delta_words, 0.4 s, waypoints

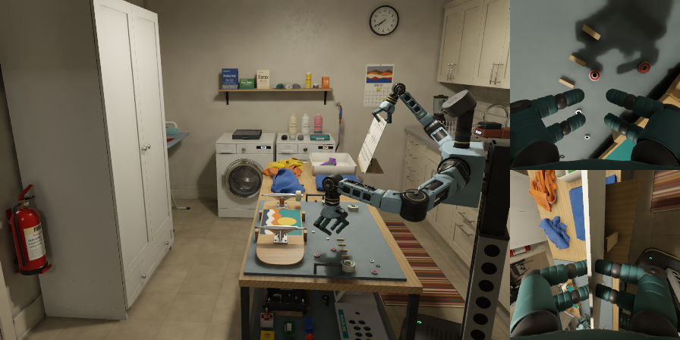R 711 327 2186, -43 90 8, 89 44 -16, 0, tips 19 -7 107, 19 5 107, -19 6 107, -19 -7 108. L 303 664 1417, 0 100 -1, -91 0 -42, 24, tips 19 20 109, 19 -20 109, -19 -20 109, -19 20 109. Base. Camera 738, 0 26 96, 100 1 0

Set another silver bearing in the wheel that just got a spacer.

R up 1 tipaway 0t500510491i500487490m500487490r500516481 L right 1 down 26 near 1 tipaway 0 open 1t500500500i500500500m500500500r500500500
